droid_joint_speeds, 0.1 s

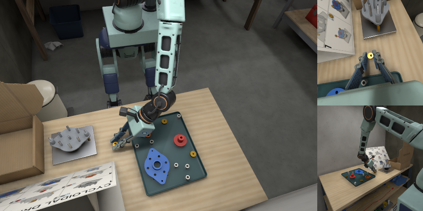R joints -16 52 -18 97 -42 39 -56, 561 -156 29, 6 -63 -78, -100 -9 0, 20. Torso joints 364. Base. Camera 905 -142 806, -51 21 -83, 27 96 8

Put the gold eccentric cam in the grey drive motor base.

[0.03, -0.34, 0.01, 0.13, 0.01, 0.14, -0.17, 1.00, 0.001, 0.000, 0.000, 0.00]
